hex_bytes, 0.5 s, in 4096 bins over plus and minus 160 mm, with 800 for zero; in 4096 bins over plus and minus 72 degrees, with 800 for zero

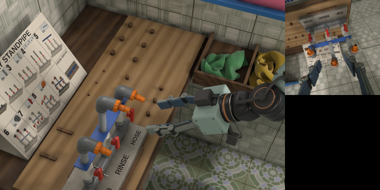R 41 782 561, -76 57 29, -36 0 -93, 70. Base. Camera 1156, 0 78 63, 100 0 0

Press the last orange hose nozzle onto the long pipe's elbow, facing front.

8378097818008008007E2800800800
